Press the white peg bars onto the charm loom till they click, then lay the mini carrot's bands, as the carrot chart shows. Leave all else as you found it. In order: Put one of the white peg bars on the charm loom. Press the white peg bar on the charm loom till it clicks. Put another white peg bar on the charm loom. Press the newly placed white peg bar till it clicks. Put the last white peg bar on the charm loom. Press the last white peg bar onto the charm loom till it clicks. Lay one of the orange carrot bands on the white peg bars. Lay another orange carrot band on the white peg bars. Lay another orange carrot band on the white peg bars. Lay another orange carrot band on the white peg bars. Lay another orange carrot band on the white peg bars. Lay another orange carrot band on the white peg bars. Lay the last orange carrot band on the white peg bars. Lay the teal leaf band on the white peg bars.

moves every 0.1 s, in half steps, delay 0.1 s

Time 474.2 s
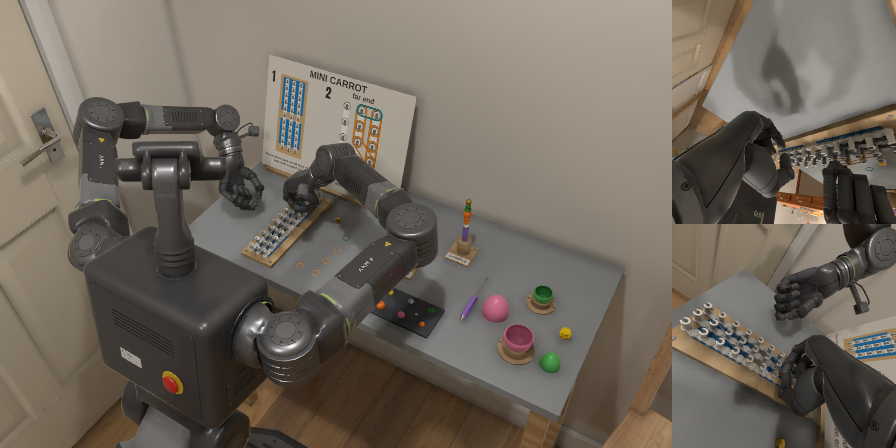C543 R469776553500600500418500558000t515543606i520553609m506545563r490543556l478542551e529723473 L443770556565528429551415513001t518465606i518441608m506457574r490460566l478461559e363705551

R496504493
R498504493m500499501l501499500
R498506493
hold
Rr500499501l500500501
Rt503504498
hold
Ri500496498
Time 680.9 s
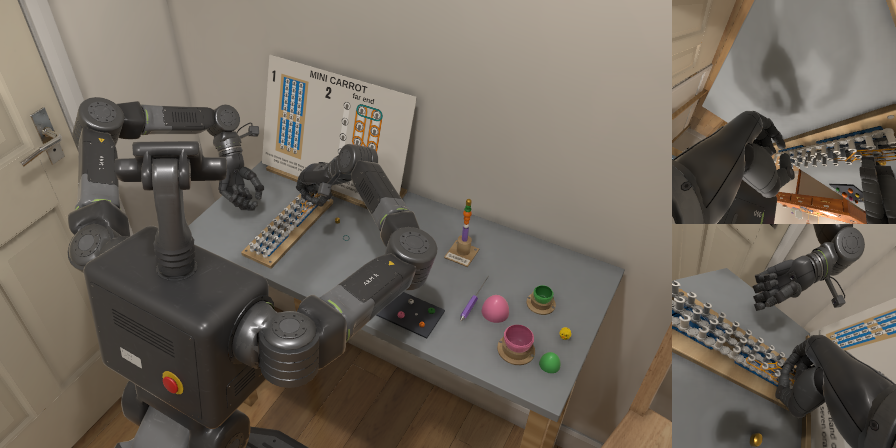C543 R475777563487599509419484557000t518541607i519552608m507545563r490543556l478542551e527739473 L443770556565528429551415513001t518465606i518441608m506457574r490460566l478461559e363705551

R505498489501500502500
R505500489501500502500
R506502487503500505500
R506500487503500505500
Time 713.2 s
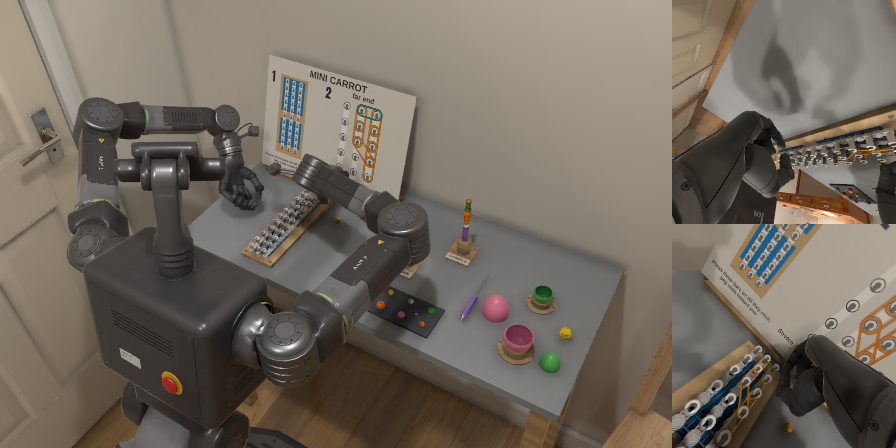C543 R485779567503599511531489595000t518543606i519553607m506545563r490543556l478542551e525724476 L443770556565528429551415513001t518465606i518441608m506457574r490460566l478461559e364705551

R501498488502502499500
R499498487504502499500
R499500487
R499500487502502499500
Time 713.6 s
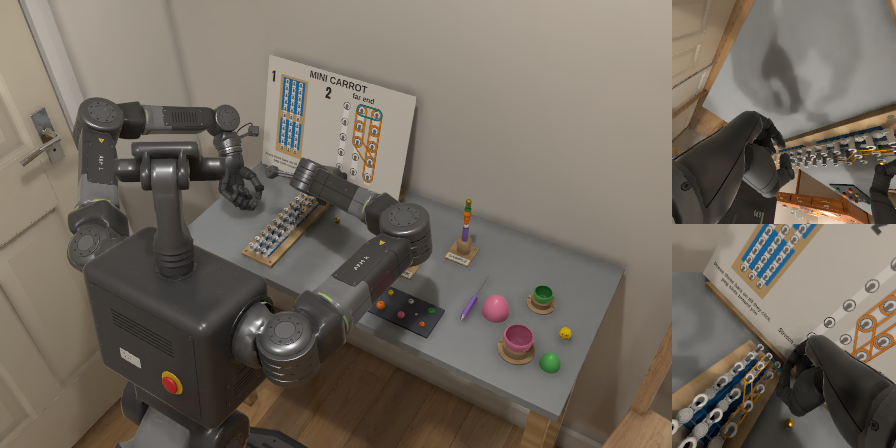C543 R484778566504599513531486594000t518543606i519553608m506545563r490543556l478542551e526724475 L443770556565528429551415513001t518465606i518441608m506457574r490460566l478461559e364705551

R499498487502504499500
R497498489502504499500
R496496491501504498500
R496494493500506500500
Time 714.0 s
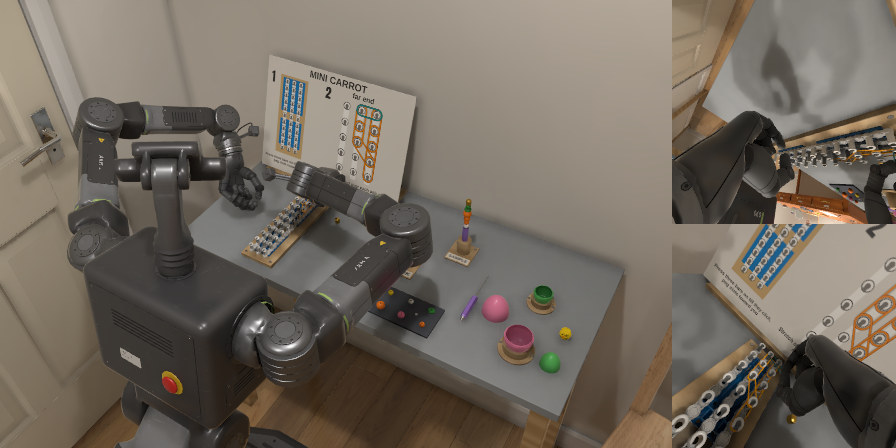C543 R483778564505599515533484593000t517543606i519554608m506545563r490543556l478542551e526725475 L443770556565528429551415513001t518465606i518441608m506457574r490460566l478461559e364705551

R496492493500508500500
R493494494500508500500
R493494496500506500500
R494494498500506500500
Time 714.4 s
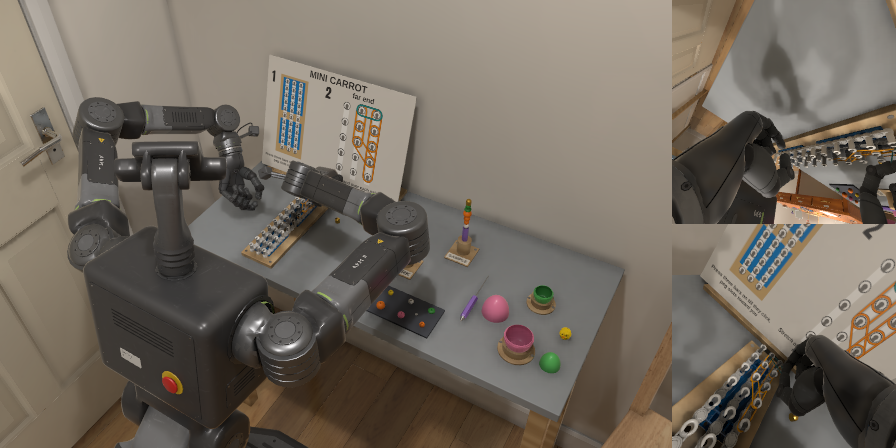C543 R481778564506599515537484591000t517543606i519554608m506545563r490543556l478542551e525724476 L443770556565528429551415513001t518465606i518441608m506457574r490460566l478461559e364705551

R494494500500508500500
R491494502500508500500
R491494502500508500500
R493496502500506500500
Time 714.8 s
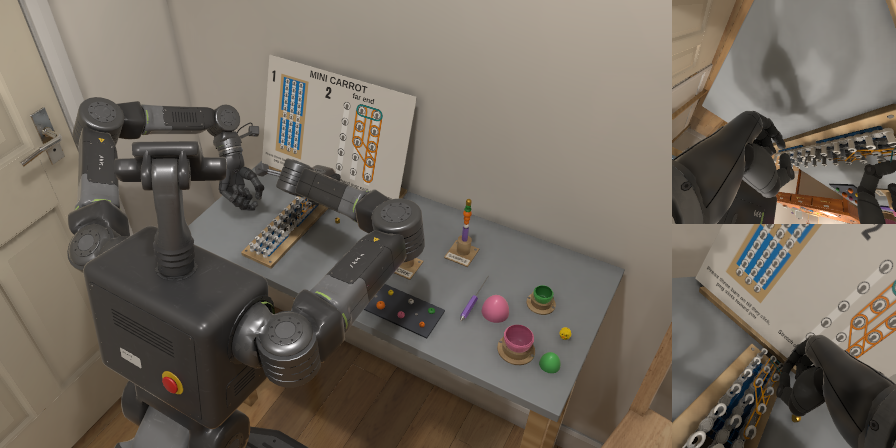C543 R480777565506599514542484590000t517543606i519554608m506545563r490543556l478542551e523724478 L443770556565528429551415513001t518465606i518441608m506457574r490460566l478461559e363705551

R491496504500506500500
R488496505500506500500
R486498506500506500500
R486498506500506500500
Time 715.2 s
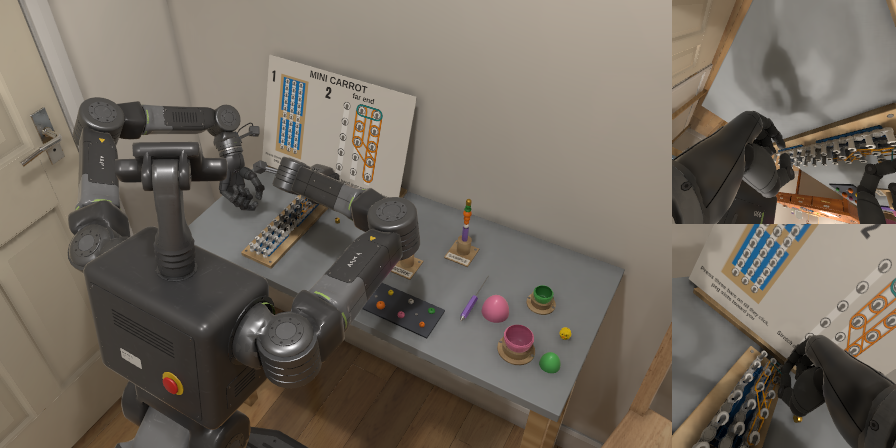C543 R480777566507599514546485587000t515543606i519554608m506545563r490543556l478542551e520724480 L443770555565528429551415513001t518465606i518441608m506457574r490460566l478461559e364705551

R484498506500506500500e480496513
R486498505
R491498502502502501500
hold
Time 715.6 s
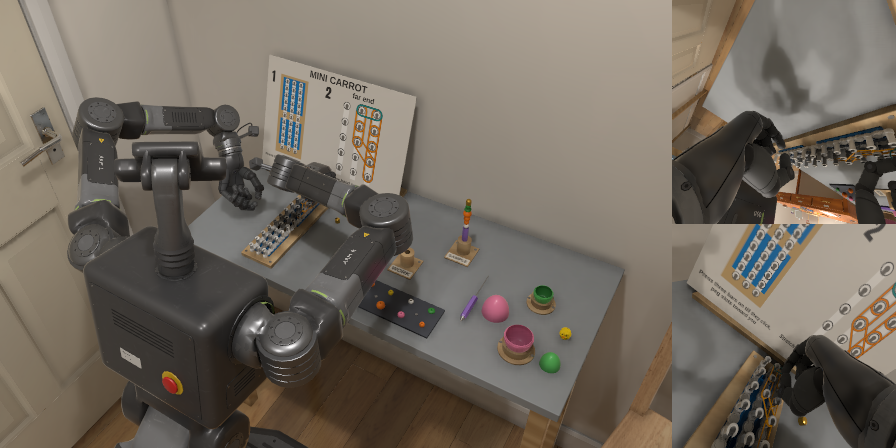C543 R478777568508599513549484586000t516544606i519554608m506545563r490543556l478542551e517724482 L443770556565528429551415513001t518465606i518441608m506457574r490460566l478461559e363705551

hold
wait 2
R494498498498500501500t503502498i501496498
Rt502502499m500500502r499500501l500499501
Rt502501499i500497499m500500503r499499502l500499502
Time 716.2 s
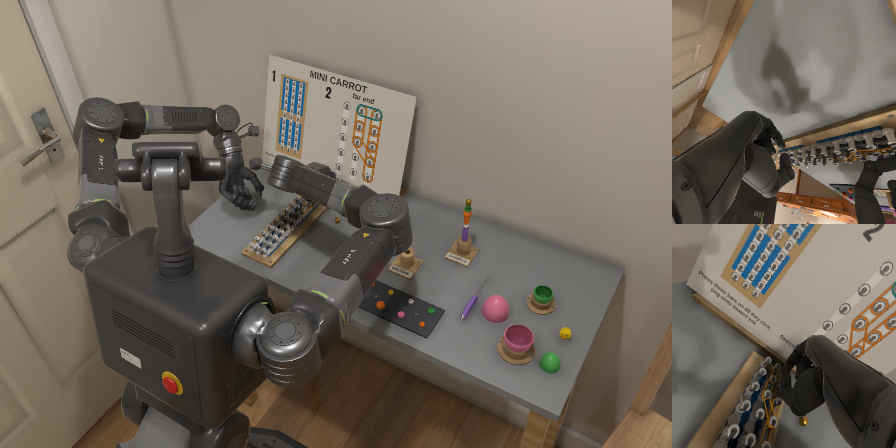C543 R478777568508599514549484585000t516544606i519554608m506545563r490543556l478542551e517724482 L443770556565528429551415513001t518465606i518441608m506457574r490460566l478461559e363705551

R493498496i500498499m500499504r500499503l501499503
R492498498498500501500t502501500m500499504r500499503l501499503
Rt502500500m500499504r500499503l501499503
Rm500500503r500499503
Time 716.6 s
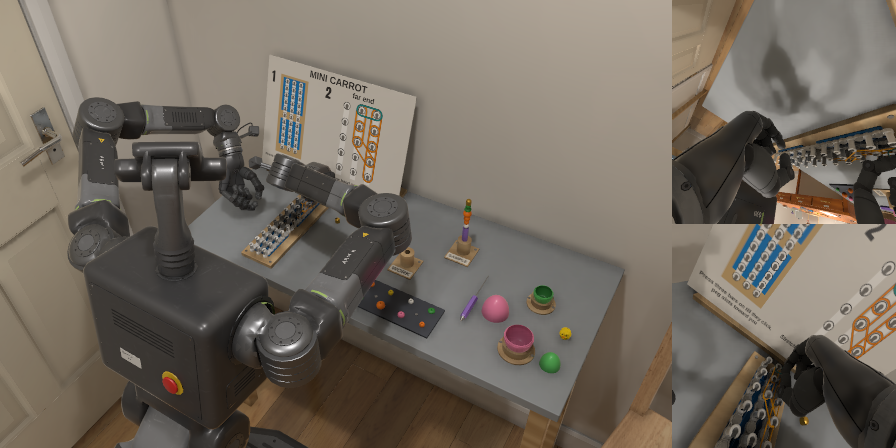C543 R477777568507599513550486586000t516544606i519554608m506544567r490542559l479541554e516724482 L443770556565528429551415513001t518465606i518441608m506457574r490460566l478461559e364705551

R495500496m500500503l500499502
Rr500500502
Ri500498499
Rm500500501l500500501
Rr500500501
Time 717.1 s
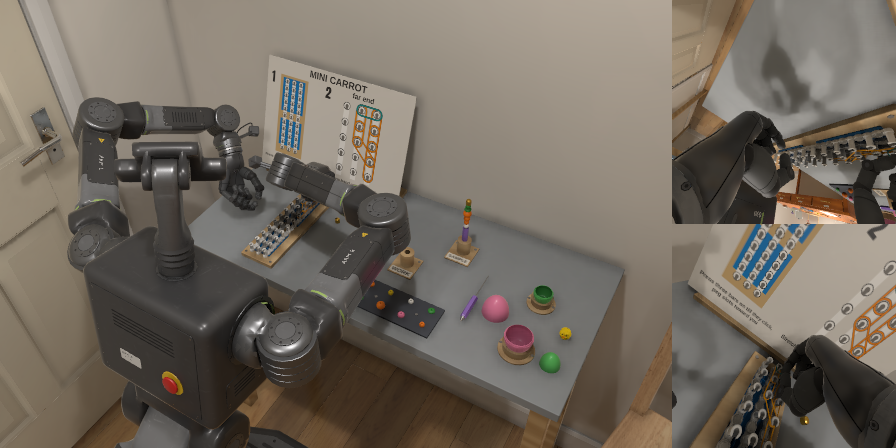C543 R477777568507599512550486586000t516544606i519554609m506543570r490541563l479539557e516724483 L443770556565528429551415513001t518465606i518441608m506457574r490460566l478461559e363705551

Rm500500501
R499498498
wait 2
R501498498495502503500t500499500i500499499m500501501
R501498498490504506500t500496500i500502499m500501502r500500501l501500501
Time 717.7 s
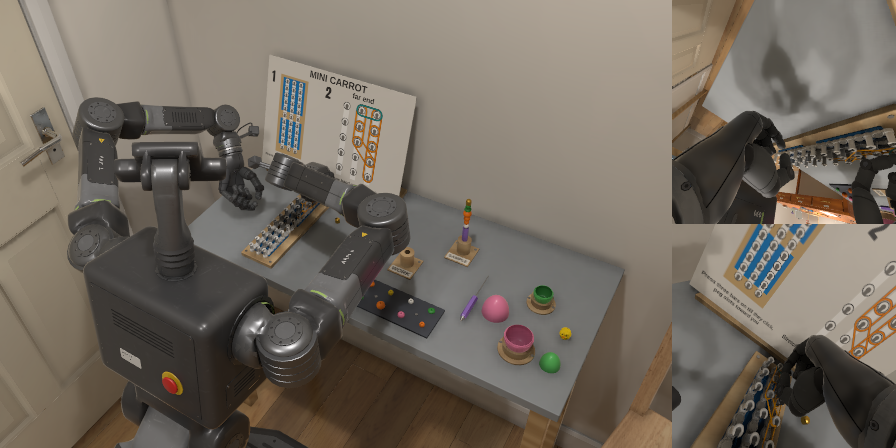C543 R477777568507599512550486586000t517543606i519555609m506543571r490541564l478539557e516724483 L443770556565528429551415513001t518465606i518441608m506457574r490460566l478461559e364705551

R501496498487506509500t500492500i499505499m500500502r500500502l500500502
R501496498487506509500t500491501i499506499m500500502
R501496498490504507500t500490502l500500501
R501496498492504506500t500493501i499504500
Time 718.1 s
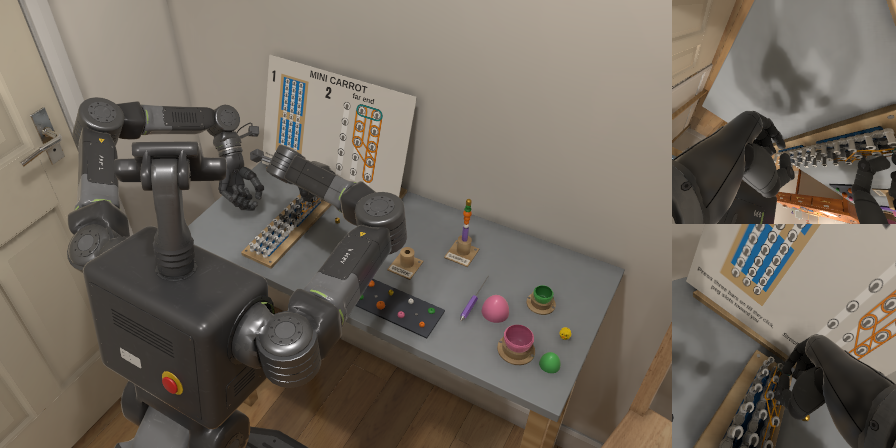C543 R477777568502600504553496585000t517538605i518558607m506543573r490541565l478539559e514724484 L443770556565528429551415513001t518465606i518441608m506457574r490460566l478461559e364705551

R500498500495502503500
R502498501t500499500i499502500
R502498501498500501500
Rt500503499i500498500m500500499r500500499l501500499
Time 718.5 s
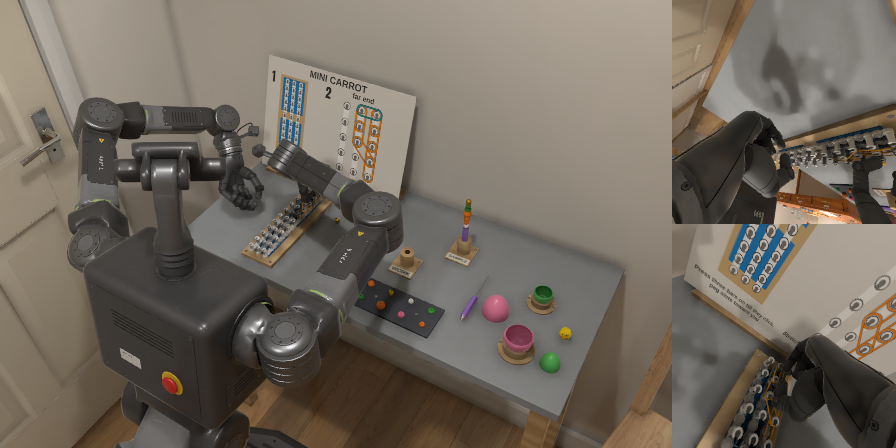C543 R477777568500600500555501584006t517531606i518561607m506544574r490541566l478539559e513724484 L443770556565528429551415513001t518465606i518441608m506457574r490460566l478461559e364705551

R502498501t501504498i501496499m500500497r500500497l501500497
Rt500502499i500498499
R500498500t500500501i500500501m500500502r500500502l500500501
R500496500i500501501m500500502r500500502l500500502
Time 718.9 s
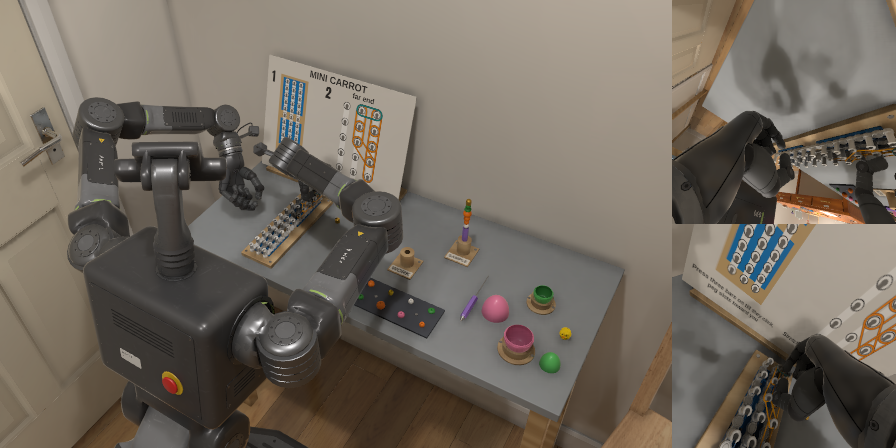C543 R477777568499600499555502584002t518534605i518560607m506544571r490541563l479539557e513724484 L443770556565528429551415513001t518465606i518441608m506457574r490460566l478461559e364705551

R500496500498500501500i500502501m500500502
R502498501m500500501r500500501l500500501
R502498501i499502501
hold
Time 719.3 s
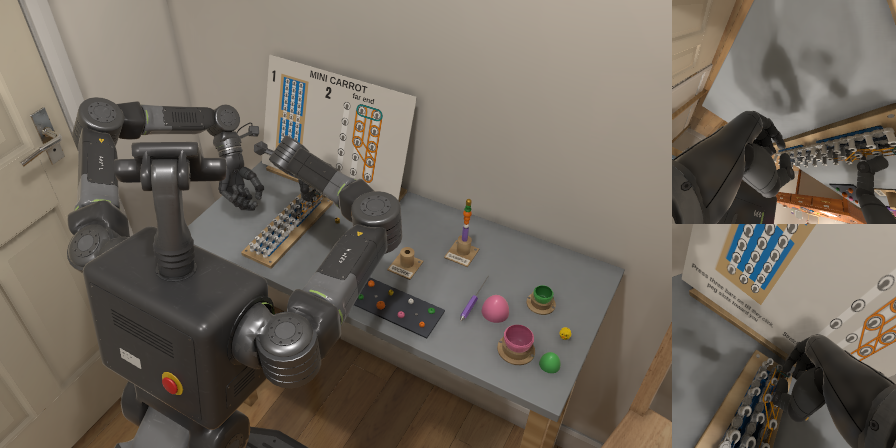C543 R477777568498600497555503584003t518534607i518560607m507543574r490541565l479539559e513724485 L443770556565528429551415513001t518465606i518441608m506457574r490460566l478461559e364705551

R502498501
hold
Ri500502501
Ri500501500
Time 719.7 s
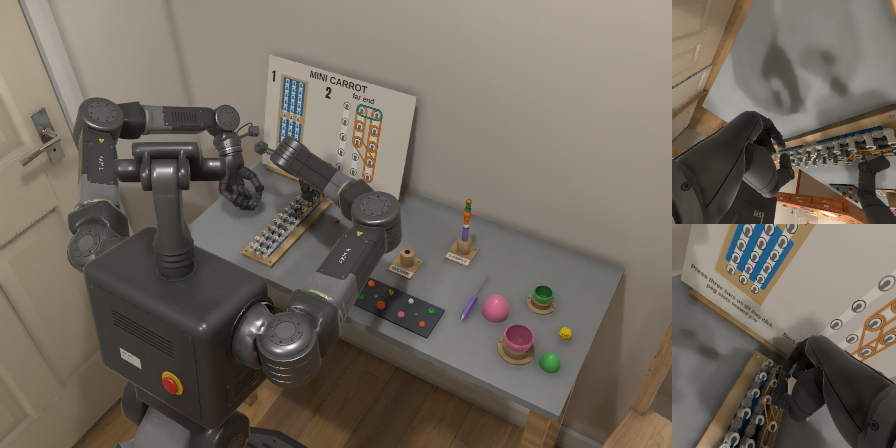C543 R477777569498600497555503584004t518533607i518561608m507543574r490541566l479539560e512724485 L443770556565528429551415513001t518465606i518441608m506457574r490460566l478461559e364705551

Ri500499500
Ri500499499
hold
Rt500499500
hold
R501496498i500499499
R501494498
R501490498
R501490496i500499500
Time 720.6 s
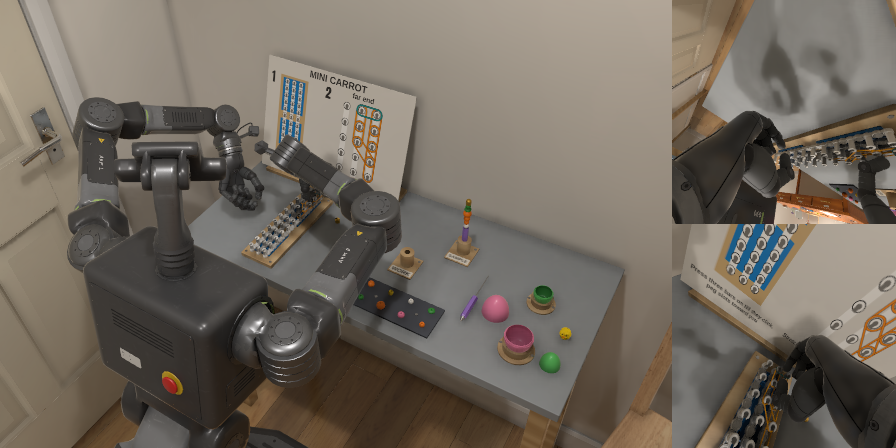C543 R477777569498600497555503584005t518533606i518561608m507543574r490541566l479539560e512724485 L443770556565528429551415513001t518465606i518441608m506457574r490460566l478461559e364705551

R501490496
R501488496
R503480497
R504476495e501484498
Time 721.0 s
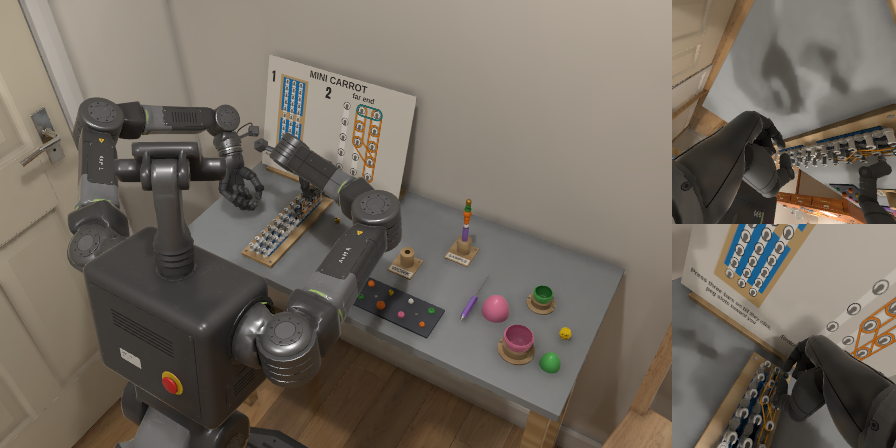C543 R477775569498600497555503584005t518533606i518561608m507543574r490541566l479539560e513724485 L443770556565528429551415513001t518465606i518441608m506457574r490460566l478461559e364705551

R504474495t500501500
R501474496
R501480496
R501488496
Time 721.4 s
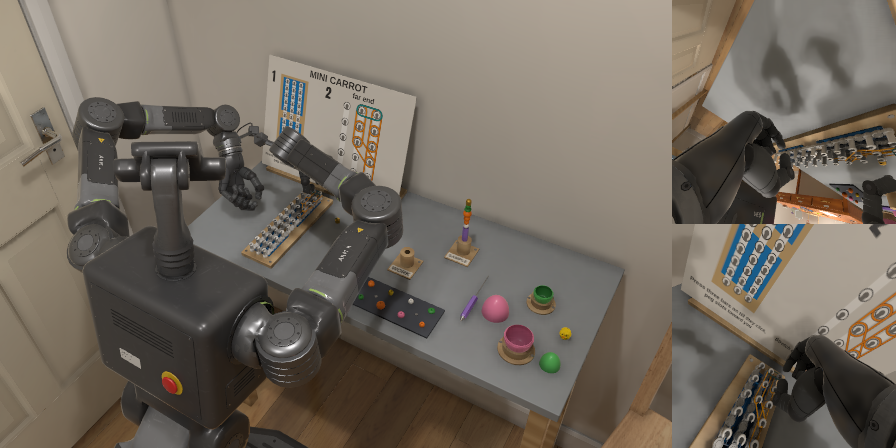C543 R478770568498600497555503584004t518533606i518561608m507543574r490541566l479539560e513721484 L443770556565528429551415513001t518465606i518441608m506457574r490460566l478461559e364705551

hold
R501496498
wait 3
R501484488t499494500i499506500 L497484497t500507502i499494500
R500470479t499488500i499511500 L495470496t499511501i498489499
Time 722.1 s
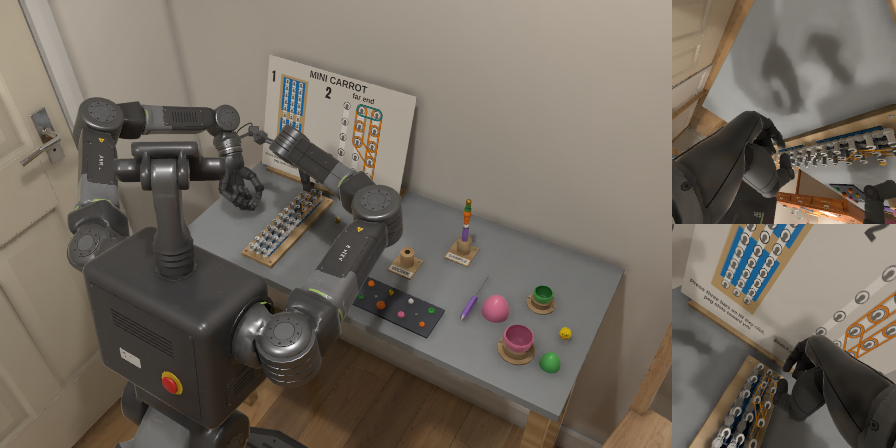C543 R478769568498600497555503584004t518533606i518561608m507543574r490541566l479539560e513720484 L443770556565528429551415513001t518465606i518441608m506457574r490460566l478461559e364705551

R499458475t498484501i498516500 L495460495t499515500i498484499
R497460474t498486506i498517507 L495460495t497518504i497483504
R497462472t497487509i498512508 L493462494t497516509i498485510
R500464471i499506506 L493464496
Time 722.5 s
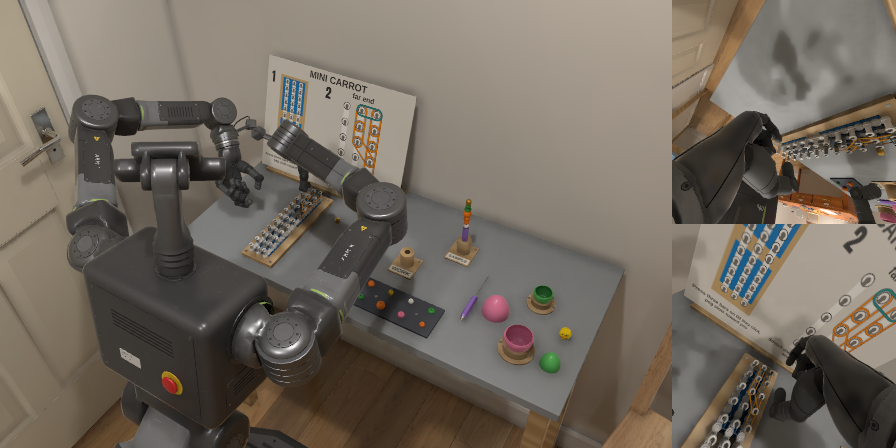C543 R478763564498600498555503584027t516518608i516576610m507543574r490541566l479539560e515717482 L442764555565528429551415513024t517480608i516425608m506457574r490460566l478461559e362702550

R503464466i500503503e516476486 L493464494t498505505
R504466462t500497502 L493462494i500499501
R508466457 L490462491
R509470453t501499500 L489462489t501500500
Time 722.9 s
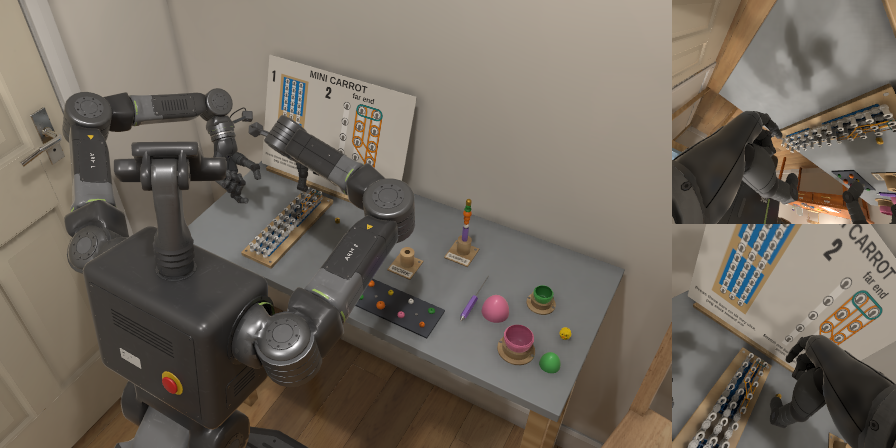C543 R478756558498600498555503584039t514510616i515584617m507543574r490541566l479539560e519712479 L440757555565528429551415513040t514491616i515416617m506457574r490460566l478461559e359699548

R510472451 L489466489
R510474451 L491464489
R511474451 L491464489
R511474451 L489464487e485496494
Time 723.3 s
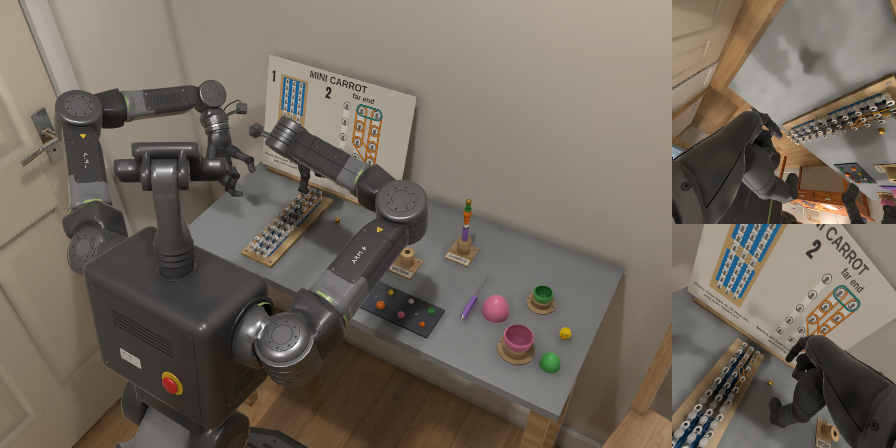C543 R480751549498600498555503584040t515509616i515584617m507543574r490541566l479539560e524710474 L438751553565528429551415513040t514491616i515415617m506457574r490460566l478461559e356697546

R510474451 L489466487
R510474451 L489468489
R510474451 L494478492
R511474451e521480470 L499488496
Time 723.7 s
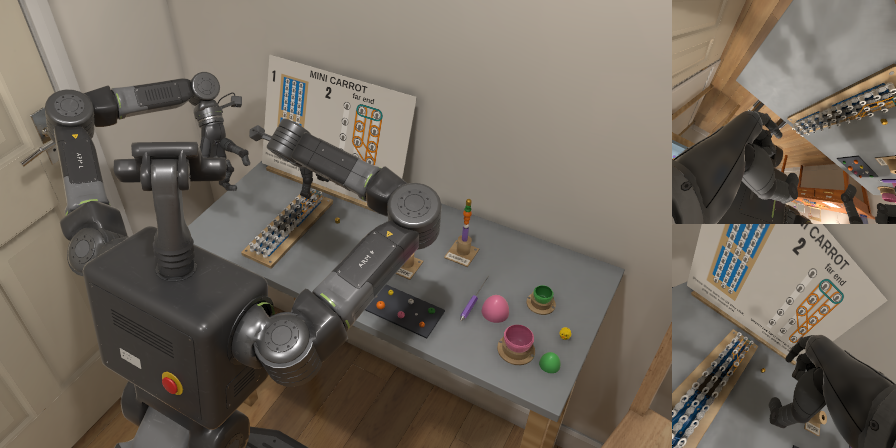C543 R481746540498600498555503584040t515509616i515584617m507543574r490541566l479539560e529707469 L436744551565528429551415513040t514491616i515415617m506457574r490460566l478461559e353695544

R511474453e518480472
R510476457 L501498498
R506484471
hold
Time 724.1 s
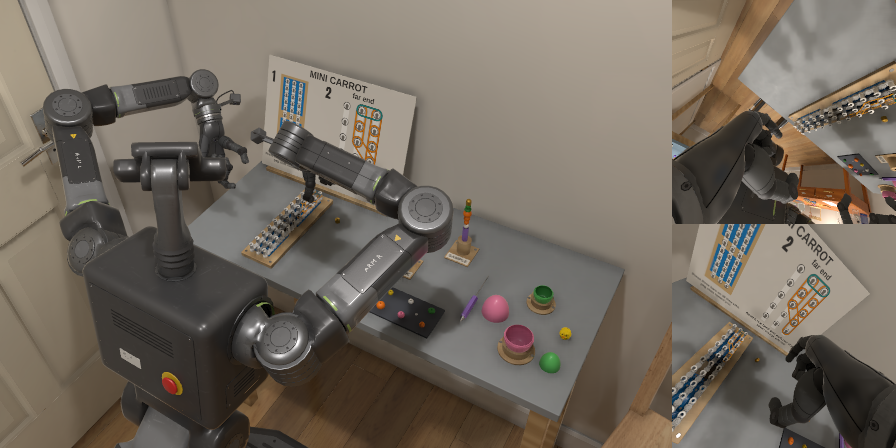C543 R484742531498600498555503584040t515509616i515584617m507543574r490541566l479539560e534704463 L436743551565528429551415513040t514491616i515415617m506457574r490460566l478461559e353695544

hold
hold
hold
hold
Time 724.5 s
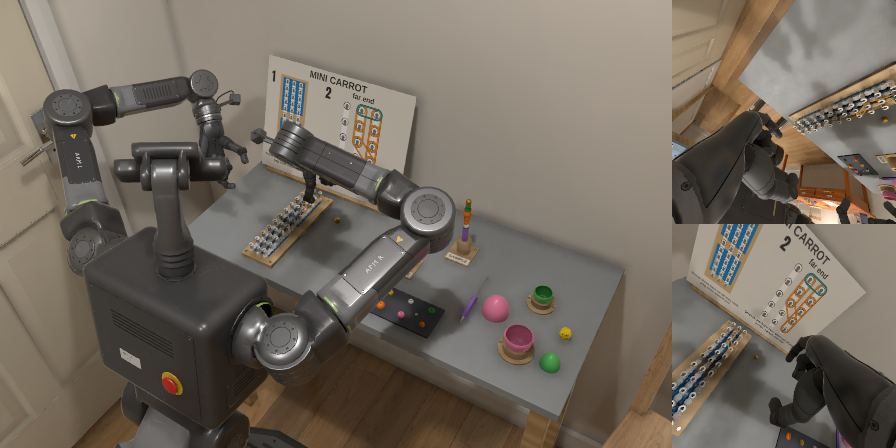C543 R484741530498600498555503584040t515509616i515584617m507543574r490541566l479539560e534704463 L435743551565528429551415513040t514491616i515415617m506457574r490460566l478461559e352695544

hold
hold
hold
hold
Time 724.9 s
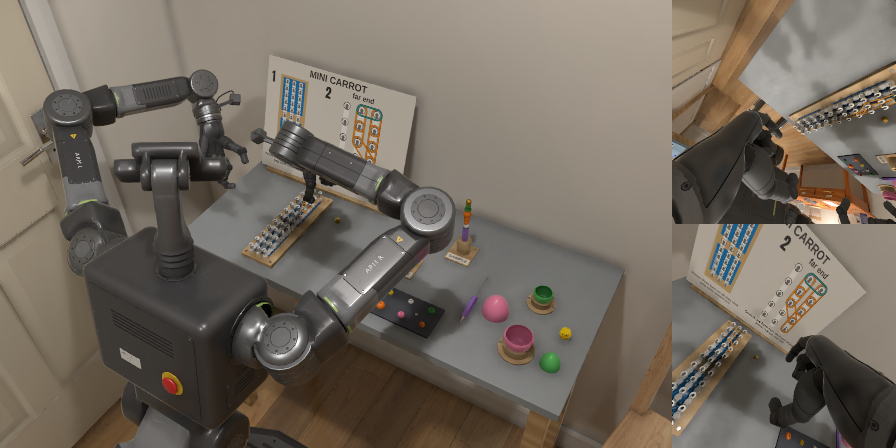C543 R484741530498600497555503584040t515509616i515584617m507543574r490541566l479539560e534704463 L436743551565528429551415513040t514491616i515415617m506457574r490460566l478461559e352695544

hold
hold
hold
hold
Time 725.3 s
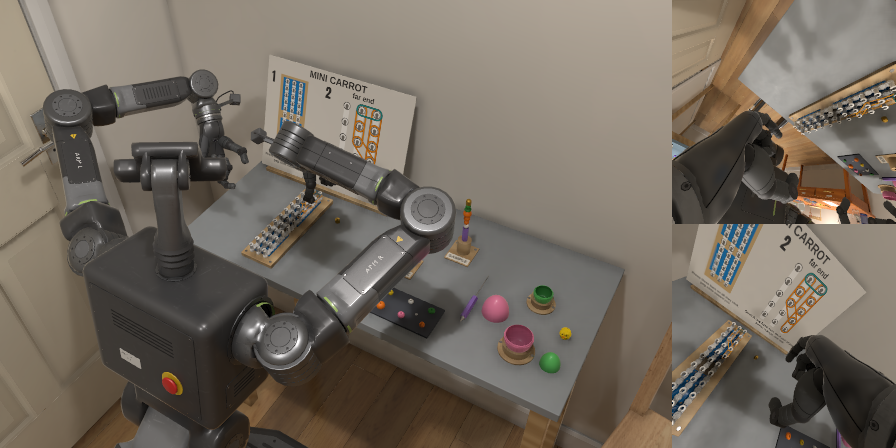C543 R484741530498600497555503584040t515509616i515584617m507543574r490541566l479539560e534704463 L436743551565528429551415513040t514491616i515415617m506457574r490460566l478461559e352695544

done
